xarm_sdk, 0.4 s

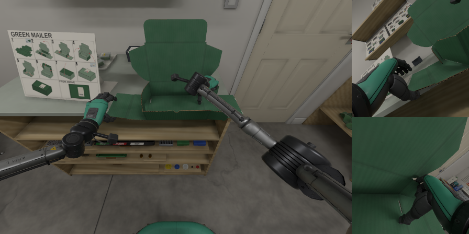R 676 -138 895, 30 -19 -94, 80 -49 35, 69, tips 13 -13 122, 15 100 125, 6 44 74, -10 40 66, -21 39 60. L 551 272 903, 74 -3 -67, -67 4 -74, 66, tips 15 -6 125, 21 -86 126, 4 -87 126, -12 -87 122, -28 -90 109. Base. Head 0 39. Camera 137 1 1290, 69 1 -73, 1 -100 0
right.set_servo_cartesian([675.9, -137.8, 895.4, 159.4, 0.6, 58.4])
right.set_gripper_position(614)
right.move_thumb(13.4, -12.6, 121.7)
right.move_index(15.1, 100.0, 125.0)
right.move_middle(6.4, 43.5, 74.4)
right.move_ring(-9.6, 40.2, 66.2)
right.move_little(-21.1, 39.0, 59.7)
left.set_servo_cartesian([551.4, 271.8, 902.6, -132.1, 0.7, -92.7])
left.set_gripper_position(581)
left.move_thumb(15.2, -5.8, 124.6)
left.move_index(21.1, -86.1, 125.7)
left.move_middle(4.2, -86.8, 125.6)
left.move_ring(-12.3, -87.0, 121.6)
left.move_little(-28.0, -89.5, 108.9)
base.move(0.0, 0.0, 0.0)
head.move(0.4, 39.3)

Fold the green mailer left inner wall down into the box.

right.set_servo_cartesian([678.7, -140.3, 874.2, 158.3, 1.9, 58.3])
right.set_gripper_position(494)
right.move_thumb(19.0, -8.3, 123.1)
right.move_index(16.0, 91.3, 127.1)
right.move_middle(6.3, 44.3, 75.1)
right.move_ring(-9.6, 40.2, 66.3)
right.move_little(-20.8, 39.1, 60.1)
left.set_servo_cartesian([557.5, 247.9, 979.9, -131.2, 0.6, -86.0])
left.set_gripper_position(563)
left.move_thumb(14.7, -8.5, 124.4)
left.move_middle(4.2, -86.9, 125.6)
left.move_ring(-12.3, -86.9, 121.6)
